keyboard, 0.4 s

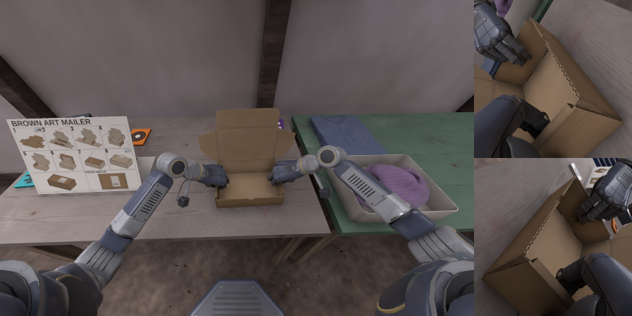R 166 577 388, -3 95 31, -100 -1 -6, 3, tips 14 38 123, 24 56 123, 6 56 122, -10 43 56, -22 42 51. L -77 579 372, -2 95 31, -100 0 -7, 6, tips 14 -35 124, 23 -56 125, 6 -56 124, -10 -43 54, -22 -42 51. Base. Head 0 48. Camera 622, 0 74 67, 100 0 0

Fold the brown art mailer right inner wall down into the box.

R> f9 e1 l4 x3 thumb 0 3 -2 index 0 2 1 middle 1 2 2 L> x5 thumb 0 -1 0 index 0 2 0 middle 0 1 -1
